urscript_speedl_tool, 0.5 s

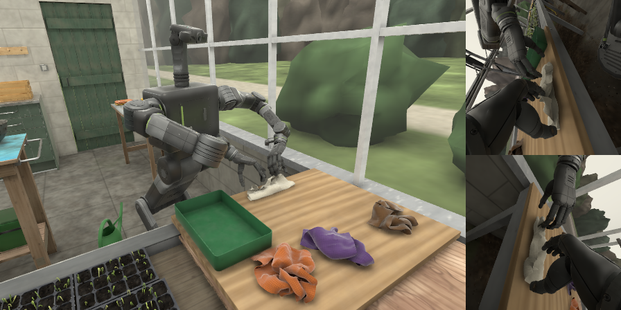R 65 554 1103, 21 89 -40, 97 -13 21, 74, tips 15 2 124, 21 91 126, 4 91 126, -13 92 122, -28 92 108. L 198 553 1188, 27 84 -46, 72 14 68, 73, tips 15 -3 125, 22 -91 126, 4 -91 126, -12 -92 122, -28 -92 108. Base. Camera 1379, -1 36 93, 100 4 0

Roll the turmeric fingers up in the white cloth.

speedl(in_tool([-0.032, -0.007, -0.013, 0.17, 0.24, 0.48]), a=5) # right
rq_move(57) # right
set_thumb([0.000, 0.000, 0.000]) # right
set_index([0.000, 0.000, 0.000]) # right
set_middle([0.000, 0.000, 0.000]) # right
set_ring([0.000, 0.000, 0.000]) # right
set_little([0.000, 0.000, 0.000]) # right
speedl(in_tool([-0.036, 0.004, -0.010, -0.18, 0.27, -0.53]), a=5) # left
rq_move(60) # left
set_thumb([0.000, 0.000, 0.000]) # left
set_index([0.000, 0.000, 0.000]) # left
set_middle([0.000, 0.000, 0.000]) # left
set_ring([0.000, 0.000, 0.000]) # left
set_little([0.000, 0.000, 0.000]) # left
set_base([0.000, 0.000, 0.000])
